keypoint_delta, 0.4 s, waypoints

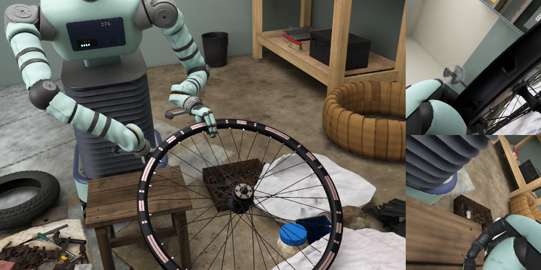R -226 769 1249, 11 99 -8, 44 2 90, 0, tips 15 31 90, 16 45 92, 5 37 54. L -6 586 1146, 37 78 -50, -47 62 63, 0, tips 13 -36 103, 18 -40 104, 6 -38 103. Camera 1116, -3 45 89, 100 6 0

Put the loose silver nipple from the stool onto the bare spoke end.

R466410501549481464551483463t501504498i500496498m500500500 L506460478506491489505489490t504480491i498521487m499503497
